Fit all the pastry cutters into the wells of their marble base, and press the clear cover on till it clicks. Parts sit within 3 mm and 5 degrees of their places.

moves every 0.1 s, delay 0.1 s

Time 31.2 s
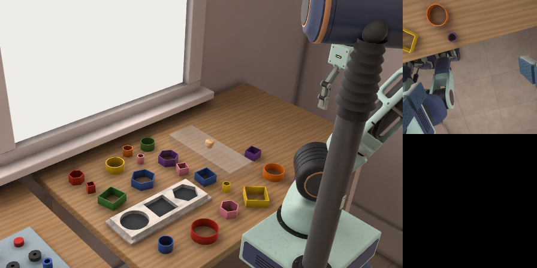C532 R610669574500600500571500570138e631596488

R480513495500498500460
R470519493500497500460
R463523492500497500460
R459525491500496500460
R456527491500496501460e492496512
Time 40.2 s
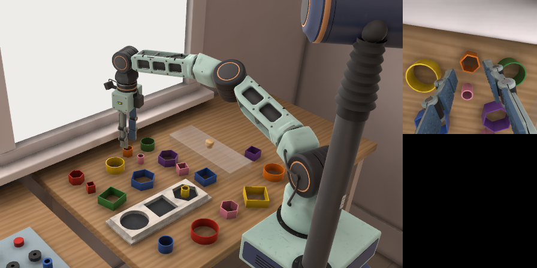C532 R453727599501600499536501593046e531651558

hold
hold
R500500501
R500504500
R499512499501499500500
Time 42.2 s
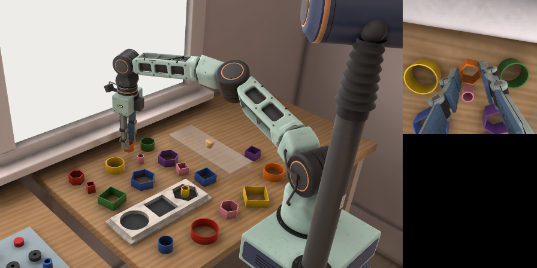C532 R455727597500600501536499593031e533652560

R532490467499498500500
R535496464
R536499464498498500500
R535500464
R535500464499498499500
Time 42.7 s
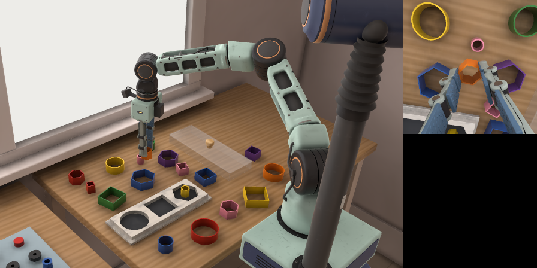C532 R472723579499600501533499595031e556636565

R535499464499498499500
R535500464499498499500
R535500464498498500500
R534500465498498500500
R531500467e523488494
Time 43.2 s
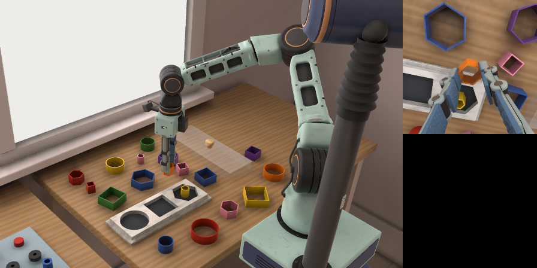C532 R491723559499600501529499596031e573625562

R526500472499499499500e518491495
R520500479
R514501485499499500500
R508502491
R504503495
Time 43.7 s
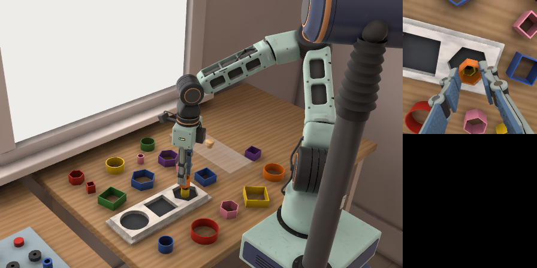C532 R502724547499600500527500596031e582619559

R502502498
hold
hold
hold
R500501500
R500503500
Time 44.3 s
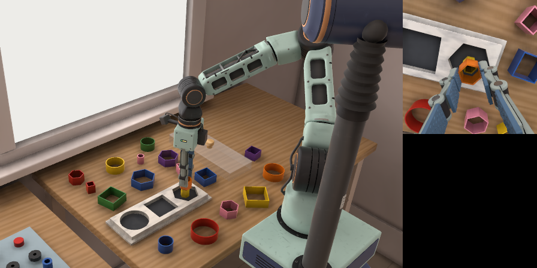C532 R503724546500600500527500596031e583619559

R500508500
R500512500
R500514500
R501514499
R501511500
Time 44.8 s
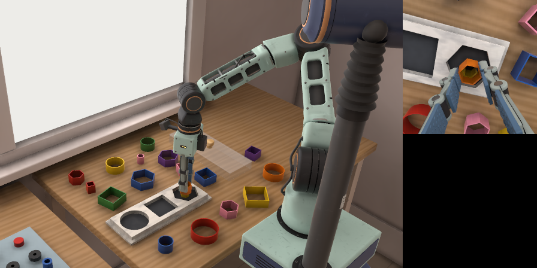C532 R503730546500600500527500596031e582621560

R500508500
hold
hold
R500501500500499500510
R500501500500499500508
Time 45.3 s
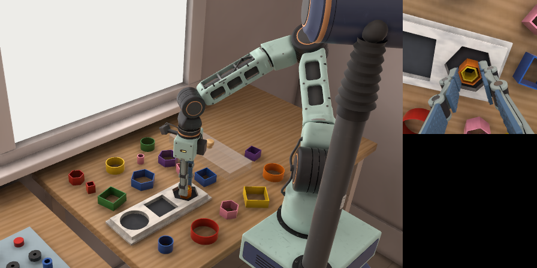C532 R503733546500600500527500596031e580622561

hold
hold
R500498500
R500489500
R498478501500501500516
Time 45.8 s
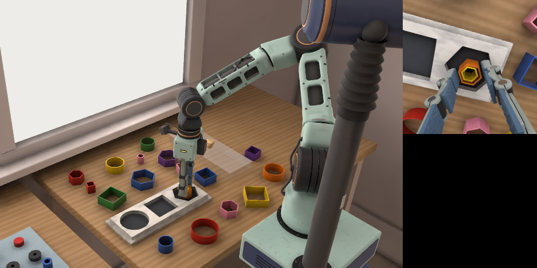C532 R503732546500600500526500596040e580622561

R490471505501502501500
R480470511501503502500
R468476517501505503500e486500500
R459485522502508503500e477505503
R454493524503510504500e471506502
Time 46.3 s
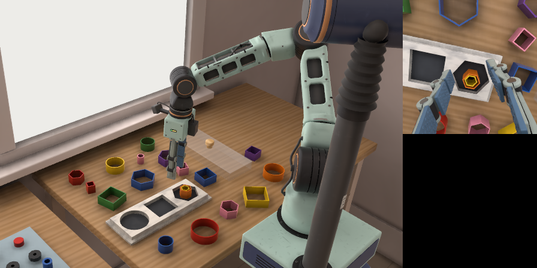C532 R493718552496600502533500595056e579618558

R453498524504511506500e470507501
R453499525505511507500e471508501
R453500525505511507500
R454500525504511506500
R454500525504511506500
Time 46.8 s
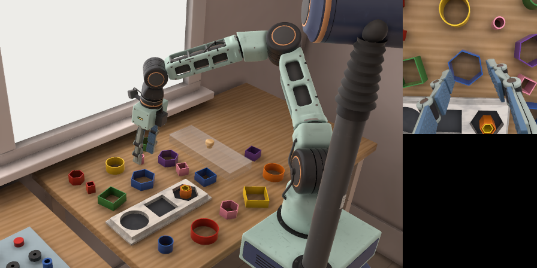C532 R468717565488599510551498586056e563623560

R453500525505512507500
R453500525505511507500
R453500525505511507500
R454500525505511506500
R459500522504510506500
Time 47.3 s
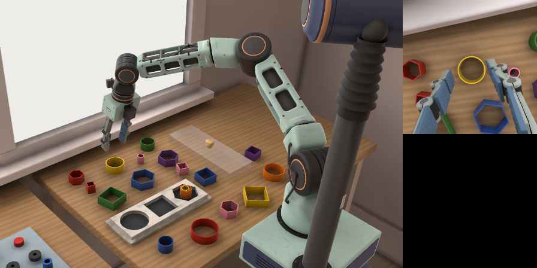C532 R443717579481596520568498573056e544630558

R466500518503508505500
R476502514503506504500e482518497
R484503509e491522503
R492503505e497516504
R498501502501500501500e501506503
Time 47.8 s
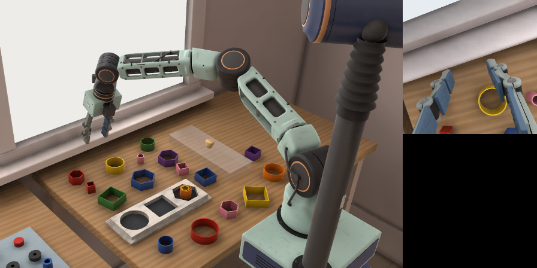C532 R430717587478594525576500565056e531641555

hold
hold
hold
B498504500
B495511500
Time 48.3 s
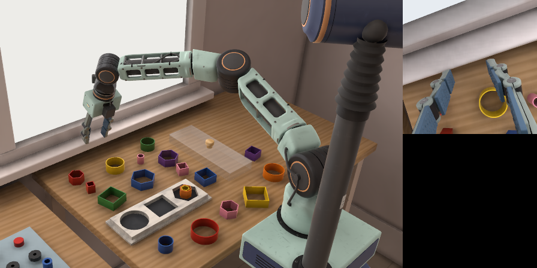C532 R429717587478594526576500565056e532642556

R499500499 B491519500
B487525500
B485530500
B484532500
B484532500
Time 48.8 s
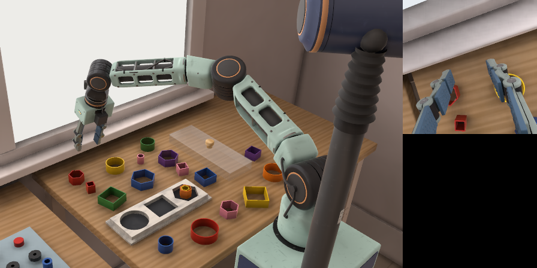C532 R425717574478594526576500565056e528643545

B485530500
B488526500
B491520500
B494513500
B497506500
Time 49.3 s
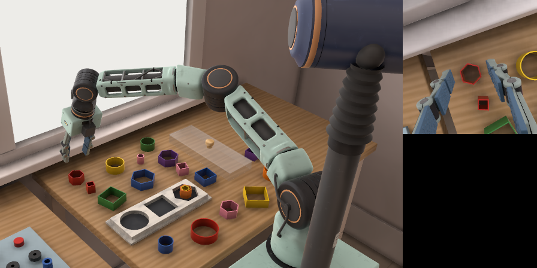C532 R419718560478594526576500565056e522643529

hold
hold
hold
hold
R500511499500499500500
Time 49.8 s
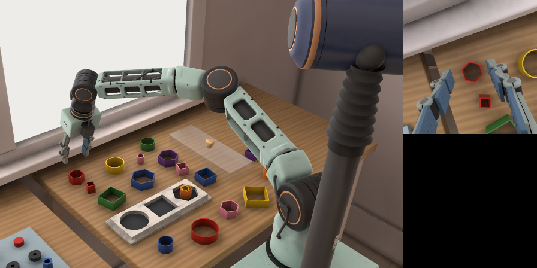C532 R419717559478594526576500565056e522643528

R501522499500498500500
R501531499500497500500
R501532499
R500528500
R499517500
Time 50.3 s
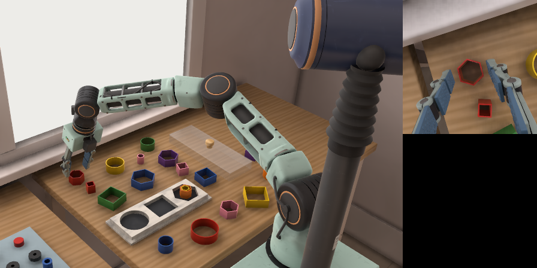C532 R420731558477594525574500568056e522648530

R500509500
hold
hold
R500499500500500500482
hold
hold
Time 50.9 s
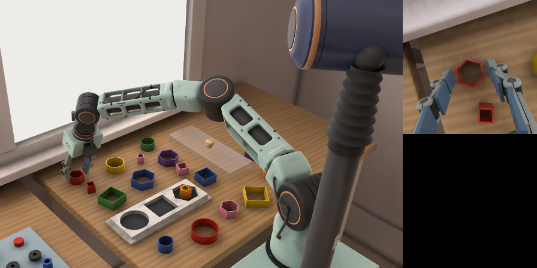C532 R419734558477594525574500568056e521650530

hold
hold
hold
R500498500500500500495
R501490500
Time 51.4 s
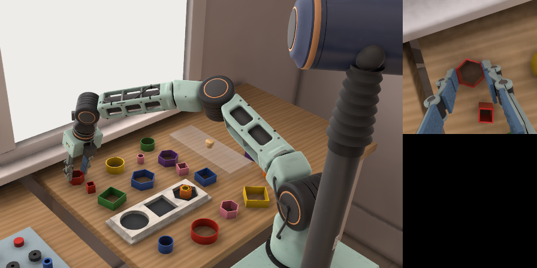C532 R419734558477594525574500568040e521650530

R505480499500499500500
R516475498500498500500
R529477497500496500500
R540484495499494500500
R547493494499492499500
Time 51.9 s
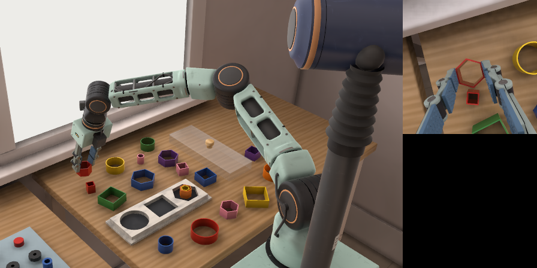C532 R428724557475594525571499571040e529642532

R551498494499490499500
R551500494499490499500
R551500493499490499500
R551500493499490499500
R551500493499490500500
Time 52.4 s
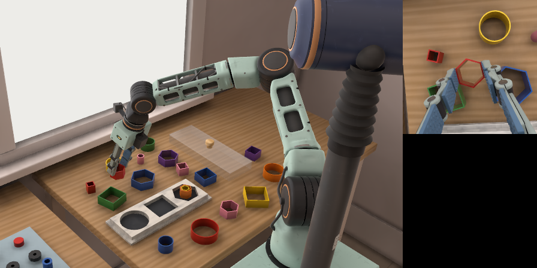C532 R455722553472594521557499582040e556632537

R550501494499490499500e553497500
R550500494499490499500
R550500494499490499500
R550500494499490500500
R550500494499490499500
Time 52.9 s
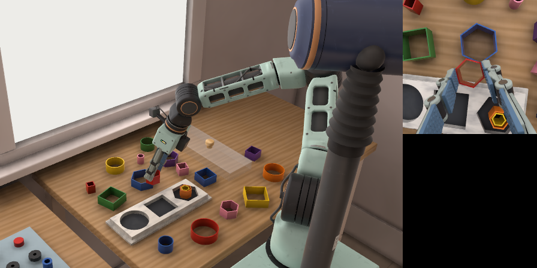C532 R482722549469594515541499591040e585629535

R543500494499491499500
R537501495500492499500
R528501497500495500500e529506490
R520501498499497500500
R512503499
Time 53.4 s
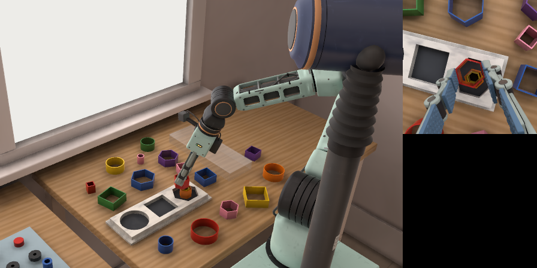C532 R502722546467594510528500596040e607630527

R505504499500499499500
R502502500
hold
hold
hold
R499501500
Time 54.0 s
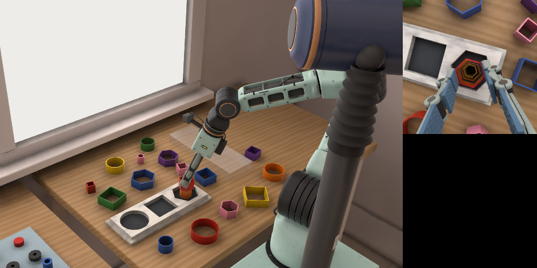C532 R505723546468594509527500596040e610631526

R499503500
R499507500
R499511499
R500514499
R500515500
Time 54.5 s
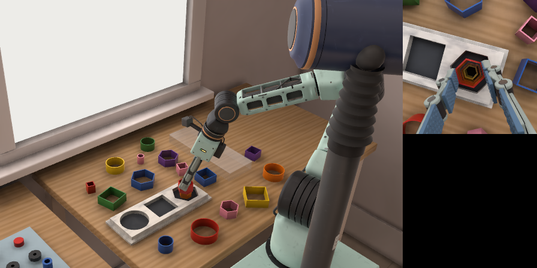C532 R504727546468594509527500596040e609632527

R499511500
R500508499
hold
R500501500
hold
